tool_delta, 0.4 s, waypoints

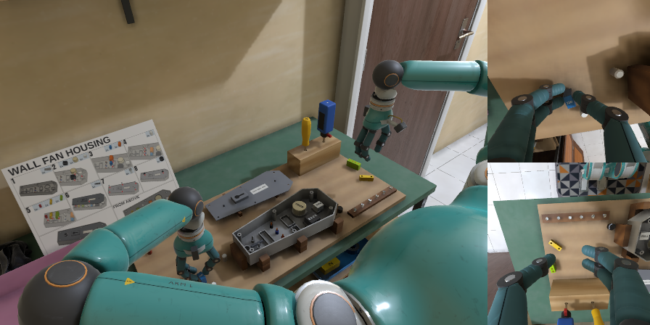R 337 563 761, -1 100 0, -85 -1 -53, 39, tips 0 -29 145, 12 28 147, -12 28 147. L -163 685 464, -3 100 -1, 97 4 24, 11, tips 0 15 145, 12 -14 147, -12 -14 147. Base. Camera 736, -5 60 80, 100 7 0

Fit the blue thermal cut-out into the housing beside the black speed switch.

R500500500500500500501t500501500i500499500m500500500 L500500500500500500489t500492497i500506498m500507498 B500500500
